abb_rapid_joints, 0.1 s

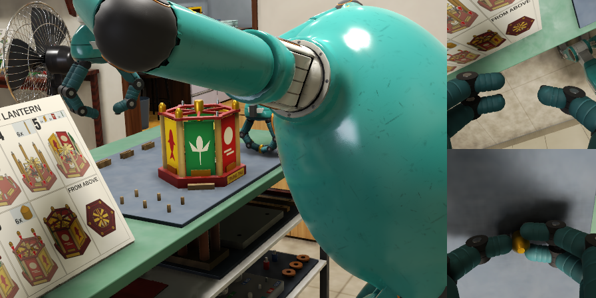R joints 94 96 -81 133 88 -72 -117, 367 -302 18, -3 0 -100, -100 5 3, 8, tips 0 -16 129, 12 7 131, -12 10 131. L joints 131 116 -75 129 -60 103 -73, 326 357 249, 0 1 -100, -48 -88 -1, 29, tips 0 24 130, 12 -23 131, -12 -23 131. Torso joints 384. Base. Camera -325 1108 445, 48 -84 -26, -87 -49 -4
T_ROB_R: MoveAbsJ [94.2,96.4,-80.9,133.4,88.5,-71.6,-117.1], vmax, fine, tool0;
T_ROB_R: g_MoveTo 8.1;
T_ROB_R: Set_thumb [0.0,-16.5,129.4];
T_ROB_R: Set_index [11.5,7.1,130.8];
T_ROB_R: Set_middle [-11.5,10.2,130.8];
T_ROB_L: MoveAbsJ [130.8,115.6,-75.4,129.5,-60.3,103.5,-72.8], vmax, fine, tool0;
T_ROB_L: g_MoveTo 29.3;
T_ROB_L: Set_thumb [0.0,23.6,129.7];
T_ROB_L: Set_index [11.5,-22.9,131.1];
T_ROB_L: Set_middle [-11.5,-22.8,130.8];
Set_torso [384.3];
Set_base [0.0,0.0,0.0];

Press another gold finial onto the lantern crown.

T_ROB_R: MoveAbsJ [96.4,96.9,-79.1,133.9,91.6,-74.7,-119.1], vmax, fine, tool0;
T_ROB_R: g_MoveTo 0.0;
T_ROB_R: Set_thumb [0.0,-13.5,128.3];
T_ROB_R: Set_index [11.5,5.4,130.0];
T_ROB_R: Set_middle [-11.5,8.2,129.8];
T_ROB_L: MoveAbsJ [130.8,115.6,-75.4,129.4,-60.3,103.5,-72.9], vmax, fine, tool0;
T_ROB_L: Set_thumb [0.0,24.2,129.7];
T_ROB_L: Set_index [11.5,-23.4,131.0];
T_ROB_L: Set_middle [-11.5,-23.4,130.7];
